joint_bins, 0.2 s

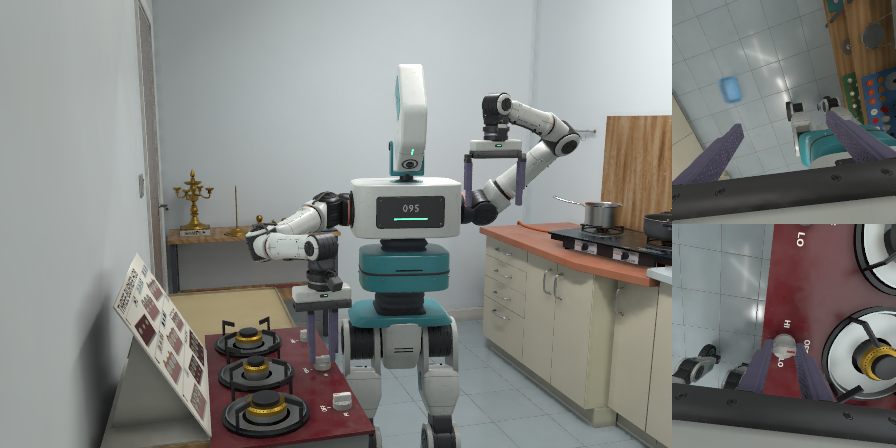R joints 77 40 -69 75 -103 100 23, 556 -282 99, 0 0 -100, 17 -99 0, 35. L joints 159 44 -110 108 -36 106 -118, 286 200 416, 0 1 -100, 0 -100 -1, 128. Torso joints 389. Base. Camera 1840 -333 638, -98 6 -18, 7 100 -1

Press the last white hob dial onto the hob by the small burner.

125 128 127 126 126 124 127 48 127 127 128 127 128 128 128 255 128 128 128 128
